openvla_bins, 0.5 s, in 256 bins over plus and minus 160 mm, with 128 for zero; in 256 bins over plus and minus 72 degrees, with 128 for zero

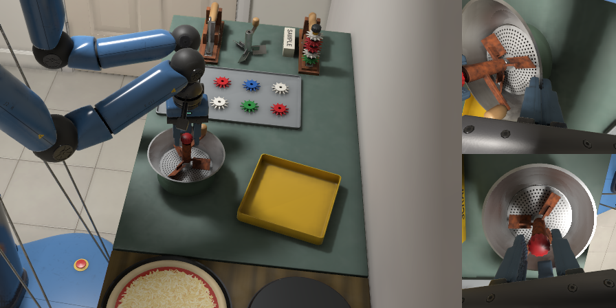R -106 -37 1520, -6 68 73, -99 4 -12, 36. L -116 -67 1622, -2 96 28, -9 -28 96, 4. Base. Camera 1217, 6 -68 -73

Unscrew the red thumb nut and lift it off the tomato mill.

128 127 128 121 199 204 98 128 128 128 128 128 128 1 128 128 128
